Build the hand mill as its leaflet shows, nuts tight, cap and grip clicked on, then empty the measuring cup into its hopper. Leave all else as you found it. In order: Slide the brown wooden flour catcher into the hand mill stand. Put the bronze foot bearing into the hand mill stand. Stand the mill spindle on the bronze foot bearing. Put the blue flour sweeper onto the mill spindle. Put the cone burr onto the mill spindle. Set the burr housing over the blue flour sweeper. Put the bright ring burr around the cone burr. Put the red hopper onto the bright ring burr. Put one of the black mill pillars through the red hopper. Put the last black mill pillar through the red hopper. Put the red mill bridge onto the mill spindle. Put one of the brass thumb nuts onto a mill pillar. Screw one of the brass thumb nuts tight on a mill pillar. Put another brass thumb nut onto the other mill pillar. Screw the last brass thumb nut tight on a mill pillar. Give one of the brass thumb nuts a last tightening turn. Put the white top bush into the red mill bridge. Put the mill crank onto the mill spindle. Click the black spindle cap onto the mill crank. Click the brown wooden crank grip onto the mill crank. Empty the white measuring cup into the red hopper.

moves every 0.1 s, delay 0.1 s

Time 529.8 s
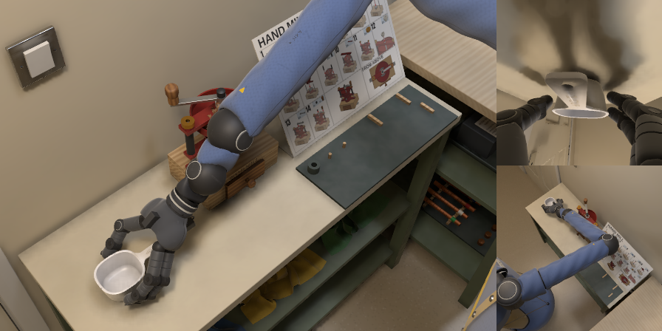C551 R439763396437564457556500417101t500439677i515560679m485564679e562655501

R500478498
R501473499e502482504
R501467498t500499500
R503463496
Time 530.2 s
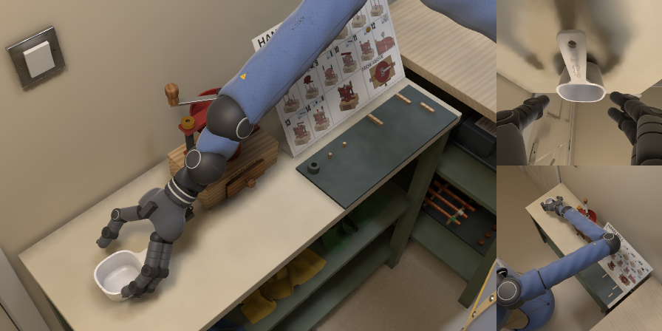C551 R439753396436564457556500417106t500436676i515563679m485563678e563650503

R508461491e504475505
R513459484
R519460476
R524463471
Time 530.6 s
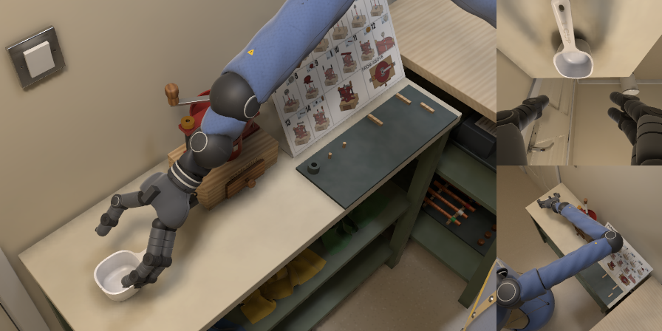C551 R443737391436564457556500417106t500435677i515563679m485563678e565639504

R528470468e498482499
R528475468
R526482471
R522488476e495495497
